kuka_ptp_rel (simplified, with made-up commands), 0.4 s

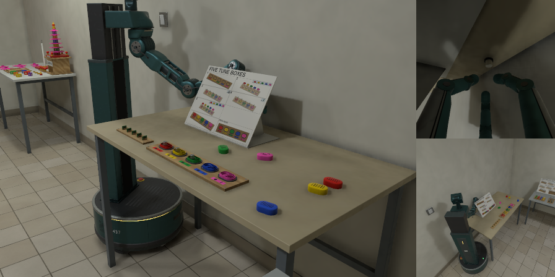R joints 8 50 74 -31 -99 -67, 722 -131 60, 66 1 -75, 37 87 34, 33, tips 0 -24 153, 22 13 153, -22 13 153. Torso joints 481. Base. Camera 970 -1752 495, -28 91 -32, 96 29 0

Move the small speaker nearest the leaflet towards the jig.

PTP_REL {A1 -0.01, A2 1.91, A3 -4.12, A4 1.31, A5 0.06, A6 -1.41}
GRIP(32.8)
